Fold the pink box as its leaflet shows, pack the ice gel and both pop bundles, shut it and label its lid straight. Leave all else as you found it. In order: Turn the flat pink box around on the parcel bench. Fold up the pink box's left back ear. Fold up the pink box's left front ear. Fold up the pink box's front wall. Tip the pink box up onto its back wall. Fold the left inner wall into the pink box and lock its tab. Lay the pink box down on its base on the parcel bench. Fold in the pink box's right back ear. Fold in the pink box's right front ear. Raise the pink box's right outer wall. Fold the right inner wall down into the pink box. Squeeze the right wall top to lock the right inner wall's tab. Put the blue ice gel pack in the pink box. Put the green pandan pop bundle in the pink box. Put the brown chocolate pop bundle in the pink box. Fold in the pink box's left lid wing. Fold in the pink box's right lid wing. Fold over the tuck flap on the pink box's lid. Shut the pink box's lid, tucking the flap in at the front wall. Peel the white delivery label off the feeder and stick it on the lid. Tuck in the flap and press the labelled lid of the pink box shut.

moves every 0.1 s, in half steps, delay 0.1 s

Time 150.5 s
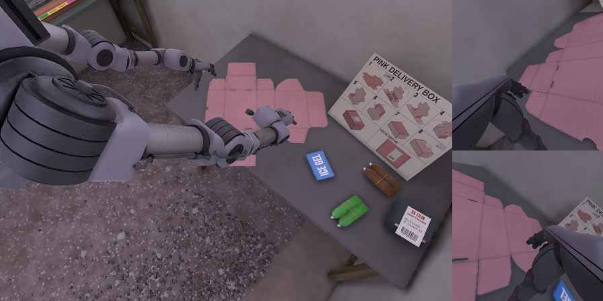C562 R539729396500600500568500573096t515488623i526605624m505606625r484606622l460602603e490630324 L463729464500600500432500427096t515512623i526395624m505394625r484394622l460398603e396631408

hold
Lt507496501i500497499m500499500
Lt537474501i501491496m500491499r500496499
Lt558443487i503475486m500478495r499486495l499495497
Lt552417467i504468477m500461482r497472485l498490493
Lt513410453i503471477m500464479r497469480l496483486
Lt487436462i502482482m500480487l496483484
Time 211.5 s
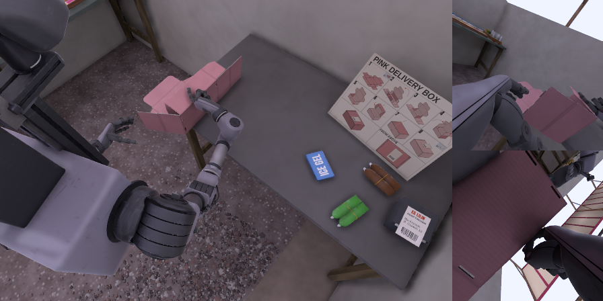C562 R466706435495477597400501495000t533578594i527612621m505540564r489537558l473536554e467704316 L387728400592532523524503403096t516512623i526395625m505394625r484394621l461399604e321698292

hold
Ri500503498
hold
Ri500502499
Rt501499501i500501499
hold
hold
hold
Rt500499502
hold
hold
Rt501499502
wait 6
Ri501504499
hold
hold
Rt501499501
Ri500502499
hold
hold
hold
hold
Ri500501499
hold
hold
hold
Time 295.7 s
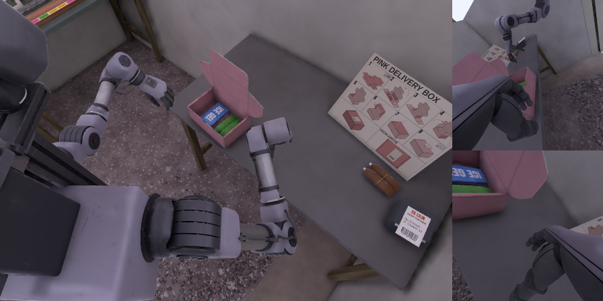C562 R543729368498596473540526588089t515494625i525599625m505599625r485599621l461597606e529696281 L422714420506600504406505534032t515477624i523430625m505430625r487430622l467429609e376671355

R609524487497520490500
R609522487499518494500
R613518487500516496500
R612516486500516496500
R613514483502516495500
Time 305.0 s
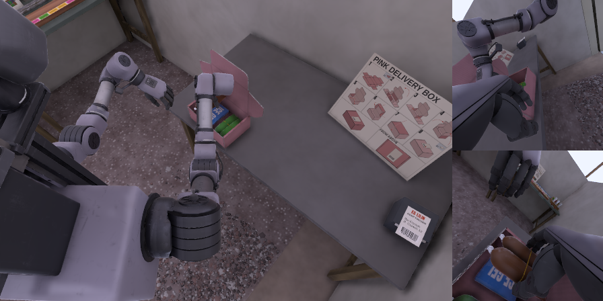C562 R472722429508599511432497573065t515505624i524585625m505586625r486585621l465580610e472692332 L422714420506600504406505534032t515477624i523430625m505430625r487430622l467429609e376671355

hold
R501498502
R505502504
R509510509
R509522509
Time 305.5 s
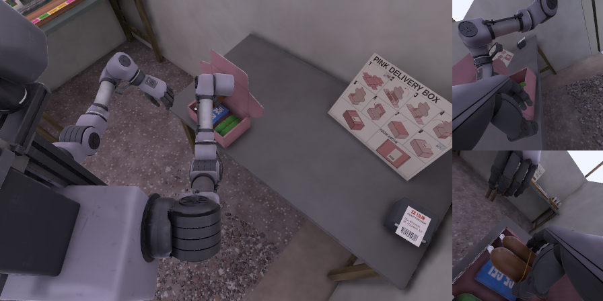C562 R472722430508599511432497574065t515505624i524585625m505586625r486585621l465580610e473692332 L422714419506600503406505534032t515477624i523430625m505430625r487430622l467429609e376671355

R507538505
R503552501
R500556500
R500554500
R500554500
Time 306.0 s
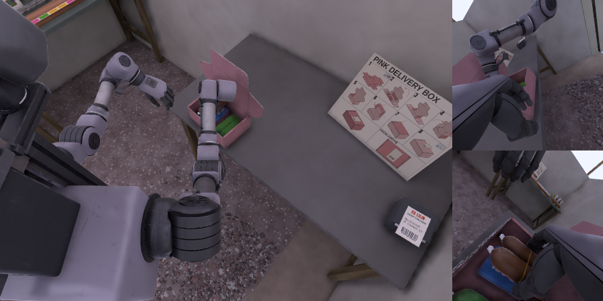C562 R473734431508599511432497574065t515505624i524585625m505586625r486585621l465580610e474693331 L422714419506600503406505534032t515477624i523430625m505430625r487430622l467429609e376671355

R501546502
R504536503
R505524504t500504500i500498500m500499500r500499500
Rt500501500i500501500m500500501r500500501
Rt500499500m500501500r500501500l500501500
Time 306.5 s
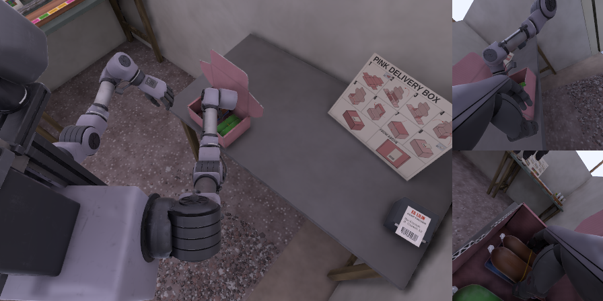C562 R474745431508599511432497574066t515505624i524585625m505586626r486585621l465580610e475693331 L422714420506600504406505534032t515477624i523430625m505430625r487430622l467429609e376671355

Rt500499500r500501500
Rt500499500i500501500m500501499r500501499l500502500
Rt500499500i500502500m500502500r500502500l500502500
Rt500495500i501505500m500505500r500505500l499505500
Rt500494500i501507500m500507500r499508500l499506500
Rt500496500l499507499
Rt500499500l499505499
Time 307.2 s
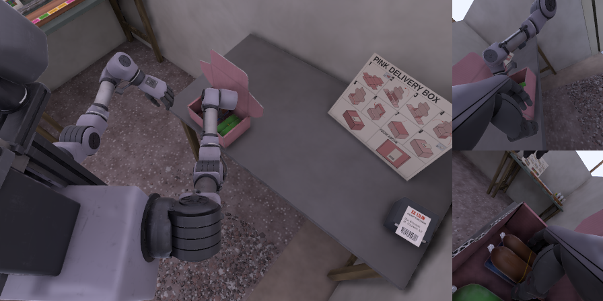C562 R474744431508599511432497574079t515498624i525592626m505593626r485592622l463587610e475693331 L422714420506600504406505534032t515477624i523430625m505430625r487430622l467429609e376671355

Rt500501500l499505498
hold
Rt500501500
hold
R498484501
R496458500
R496436500
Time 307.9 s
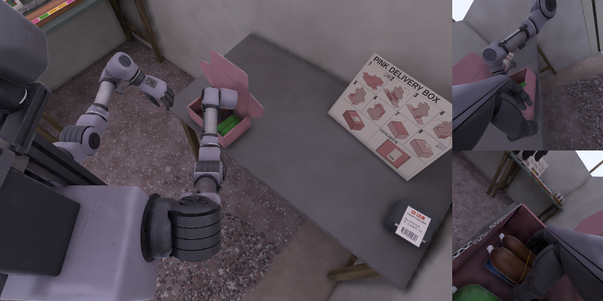C562 R474739431508599511433497574080t515499624i525594626m505594625r485594621l463590609e475693331 L422714419506600503406505534032t515477624i523430625m505430625r487430622l467429609e376671355

R496428500
R497428499
R496430497
R496446497
R497472499
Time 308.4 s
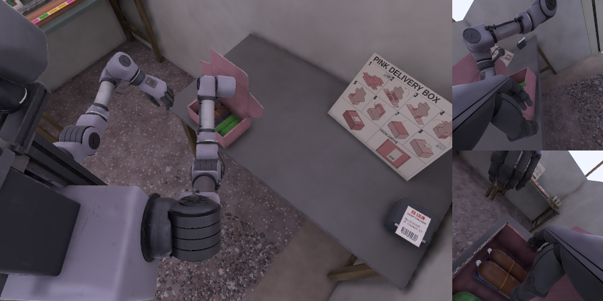C562 R473723431508599511432497574080t515499624i525594626m505594625r485594621l463590609e473692332 L422714420506600504406505534032t515477624i522430625m505430625r487430622l467429609e376671355

hold
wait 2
Lt504498500i500495501m500499501
Lt528484498i502476500m500486504r500495501l500499500
Lt548464485i505451491m500461503r498475502l498491500
Lt548446469i506442480m500432487r496456496l494472494
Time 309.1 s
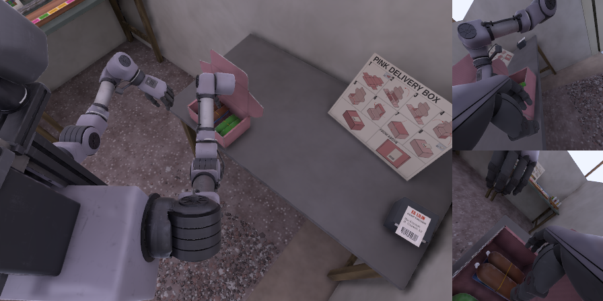C562 R472722431508599511432497574080t515499624i525594626m505594625r485594621l463590609e473692332 L422714420506600504406505534036t531470625i524417626m505423628r487427622l467429609e376671355

Lt522439456i505454476m500435476r494442483l492462486
Lt493450462i503472479m500456475r495451476l491461478
Lt485471478l495477485
Lt494492495i500496496m500496496r499489491l498490492
Lt496502505i499507507m500520513r501507505l500501500
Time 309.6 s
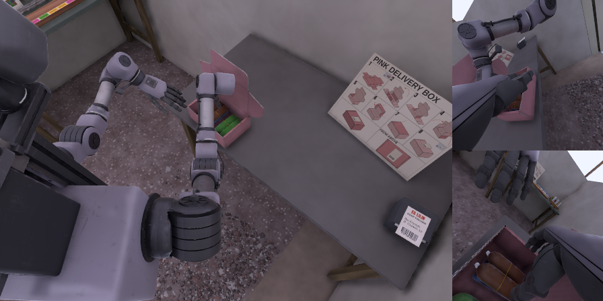C562 R473722431508599511432497574080t515499624i525594626m505594625r485594621l463590609e473692332 L422714420506600504406505534030t559398576i530358599m505349604r480358601l456381590e376671355

Lt493511513i498517515m500576519r505549521l505524514
Lt482516516i497522517m500606483r509594499l514565507
Lt475517513i497523515m500587449r507593453l516579473
Lt480511506m500541445r504557442l511557452
Lt489511501i499510505m500507471
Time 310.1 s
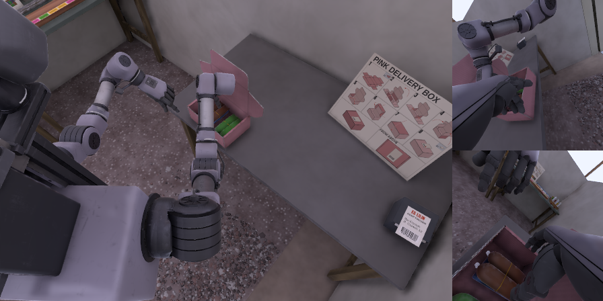C562 R473722431508599511432497574080t515499624i525594626m505594625r485594621l463590609e473692332 L422714420506600504406505534000t540411595i527383618m505459584r489461586l472458586e376671355

Lt496511499i500504502
Lt498510498i500503501m500499494r500499494l500499495
Rt505503501i500503499 Lt498509495
Rt530519500i501514496m500509500r500504500l499504499
Rt553546488i503529489m500526497r499514498l498509496 Lt499504500
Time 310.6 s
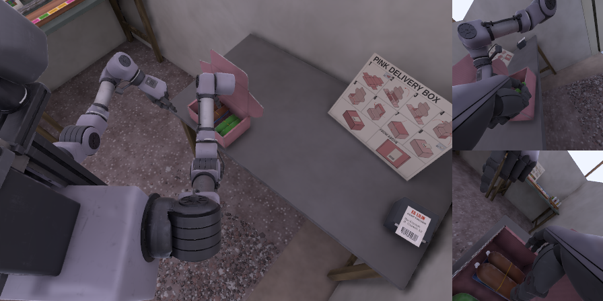C562 R473722431508599511432497574079t518500625i525595625m505595625r485594621l463590609e473692332 L422714420506600504406505534000t533419594i526390621m505460564r489463559l473464555e376671355

Rt553571469i505541477m500548485r497533490l496517491
Rt521581454i504535477m500544482r496539483l495521486
Rt489566459m500531482r497531483l495523480
Rt479538477i501508491m500514489
Rt490511494i500502497m500504496l498509490
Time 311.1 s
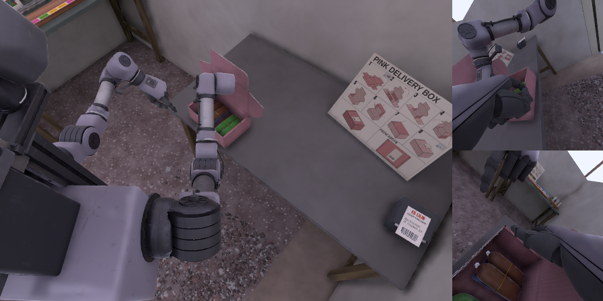C562 R473722431508599511432497574032t563600576i530642599m505651605r481639604l457618591e473692332 L422714420506600504406505534000t533422595i526390621m505460564r489463559l473464555e376671355

Rt496497506i499496504m500475516r501491506l499503496
Rt492489513i498486512m500419517r505446518l505479513
Rt483484516i497478516m500393478r508405492l514436509
Rt476482513i498482512m500418443r507411453l517418476
Ri499487507r503449443l512440453
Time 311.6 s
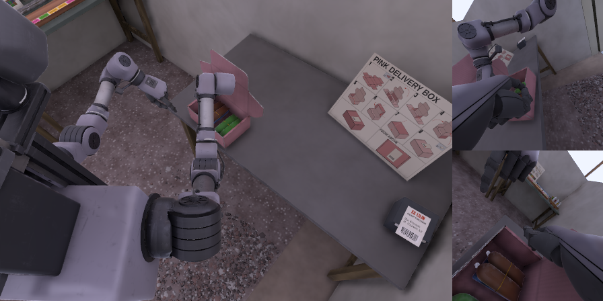C562 R473722431508599511432497574000t549590590i528621617m505555609r487565613l466577605e473692332 L422714420506600504406505534000t533422595i526390621m505460564r489463559l473464555e376671355

Rt490492503m500496472l504478456
Rt497496501i500497501m500500492
Rt498498500i500501499r500501494l500501494
R502504492501502506500t498499499r500501495 L495502503498494496500
R507510478505508518500t498499500i500503498 L487504505492480489500
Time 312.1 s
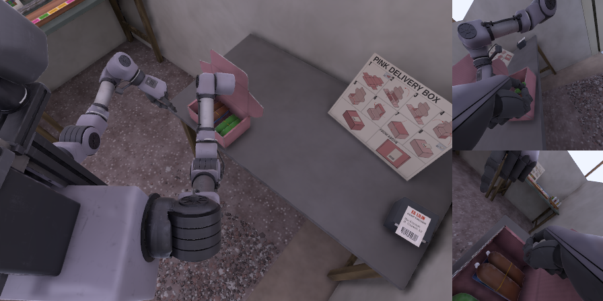C562 R472722431507599511433497574000t534578594i526607624m505540564r489537561l473536555e474692332 L422714420507600503406505533000t533422595i526390621m505460564r489463559l473464555e376671355

R511516465510514527500t499500500 L480506506487470484500
R511518456509514529500 L479506507486468482500
R512516450509514529500 L480506509485470481500
R511514449508514532500 L480504509485470481500
R511512444506514533500 L477506508483470482500
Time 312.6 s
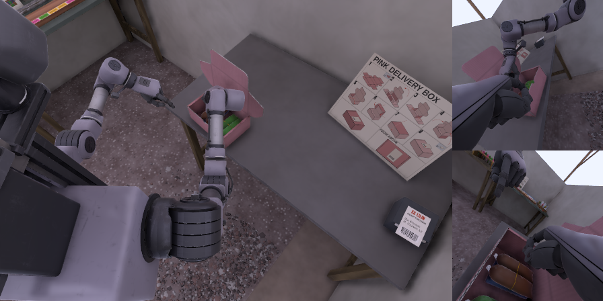C562 R474726420484597520446474580000t532578594i526607624m505540564r489537559l473536555e482704315 L418715422523597494403523504000t533422595i526390621m505460564r489463559l473464555e369675352

R513510439506512533500 L479506507483470482500
R513510434503512532500 L477506508483470482500
R511508431502512533500 L479506507483470482500
R511508426500512534500 L477506508483470480500
R511506422497510533500 L478506505483472480500
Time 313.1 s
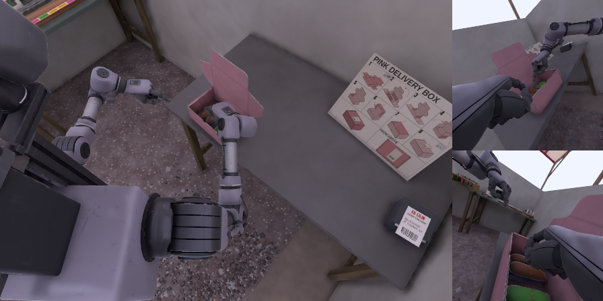C562 R476728402460587527466458584000t532578594i526607624m505540564r489537559l473536555e495710291 L413716424541590487411537474000t533422595i526390621m505460564r489463559l473464555e363680349

R511504422495510532500 L478506505481472481500
R510502420493508533500 L479504507481472481500
R506502435493506526500 L479504507480474479500
R505502468 L480506504480474479500
R500500496500502504500 L476506506480474479500
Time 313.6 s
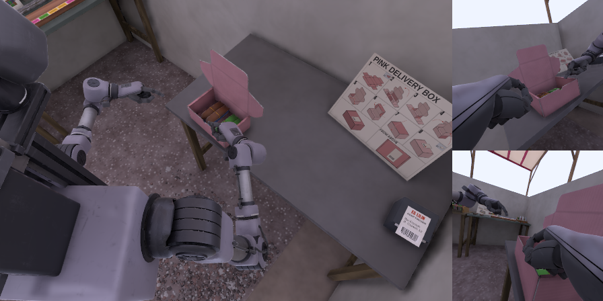C562 R477728385442577527482456588000t532578594i526607624m505540564r489537559l473536555e507708271 L408717425560578484428544446000t533422595i526390621m505460564r489463559l473464555e358685345

R497500504 L477504508480476479500
L478506505480476479500
L480508504480476479500
L480508504479476477500
L478506505478478475500
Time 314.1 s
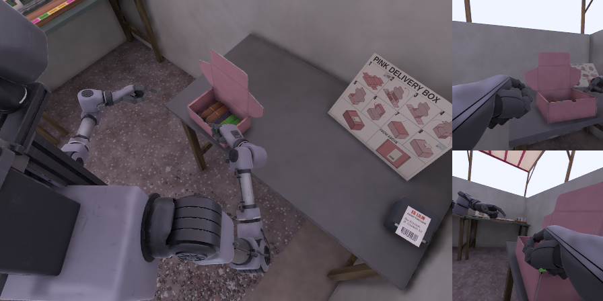C562 R477728386442577527482455588000t532578594i526607624m505540564r489537559l473536555e506708271 L403718426577562485450543425000t533422595i526390621m505460564r489463559l473464555e356689340

L478506505478478475500
L480506504479478477500
L480508504478478475500
L480506504478480475500
L480506504480480475500
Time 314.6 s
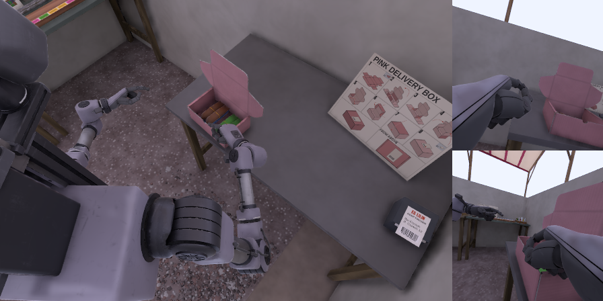C562 R477728386442577527482455588000t532578594i526607624m505540564r489537559l473536555e506708271 L398719428589544490473535410000t533422595i526390621m505460564r489463559l473464555e354693335

L480506504480480475500
L479508502479480473500
L479508502479482473500
L485506501484486479500
L494504501492494489500
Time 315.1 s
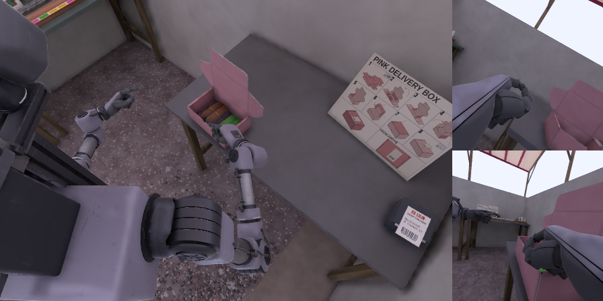C562 R477728386442577527482455588000t532578594i526607624m505540564r489537559l473536555e506708271 L392720429598520500496519402000t533422595i526390621m505460564r489463559l473464555e354696331

hold
L501500502500500500500
hold
L500500500 B501502497
B504508488
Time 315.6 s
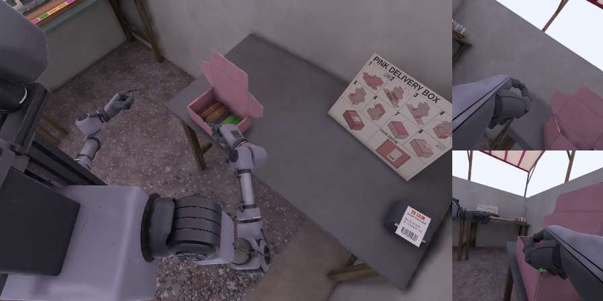C562 R477728386442577528482455588000t532578594i526607624m505540564r489537559l473536555e506708271 L393720429598518500497518402000t533422595i526390621m505460564r489463559l473464555e354696331

B510517475
B516526461
B521534448
B524540439
B528544431
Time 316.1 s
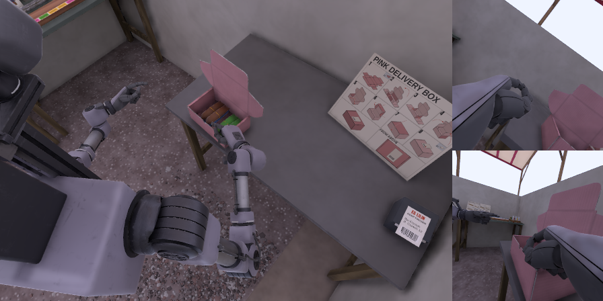C562 R480728386446577535494455589000t532578594i526607624m505540564r489537559l473536555e492708268 L402720440598518488485518403000t533422595i526390621m505460564r489463559l473464555e351696350

B531548425
B533551420
B533551421
B531548425
B530546428
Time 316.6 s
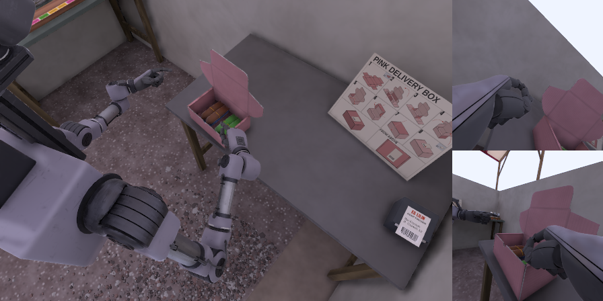C562 R486728384459577549521455587000t532578594i526607624m505540564r489537559l473536555e466708268 L428720459589518459456518412000t533422595i526390621m505460564r489463559l473464555e353696386

B526542435
B522535446
B517529456
B512521468
B507511482
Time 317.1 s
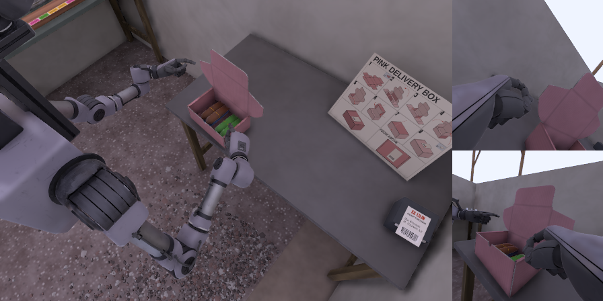C562 R491728383469577556536455582000t532578594i526607624m505540564r489537559l473536555e448708272 L447719467580518443441518422000t533422595i526390621m505460564r489463559l473464555e359696409

hold
hold
hold
hold
hold
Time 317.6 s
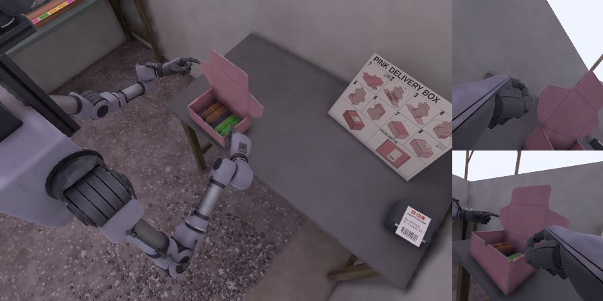C562 R491728382469577556537455581000t532578594i526607624m505540564r489537559l473536555e448708272 L448720467580518443440518422000t533422595i526390621m505460564r489463559l473464555e360696410

hold
hold
hold
R500524504 L514500492
R502546508 L529498482
